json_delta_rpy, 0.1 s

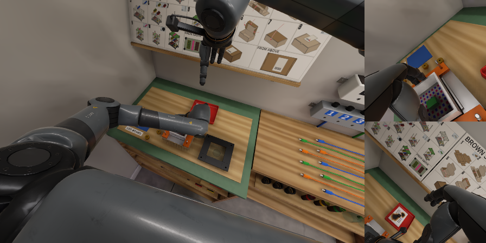R 503 49 453, 0 0 -100, 100 0 0, 96, tips 17 -13 122, 29 106 123, 6 107 125, -18 107 121. L 487 134 82, 0 -1 -100, -13 -99 1, 90, tips 16 6 123, 28 -100 124, 6 -100 125, -14 -42 57. Base. Head 16 56. Camera 119 20 712, 54 15 -83, 28 -96 0

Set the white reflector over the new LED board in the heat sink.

{"left": {"position": {"x": -0.3, "y": 0.0, "z": -2.4}, "grip": 0.78}}
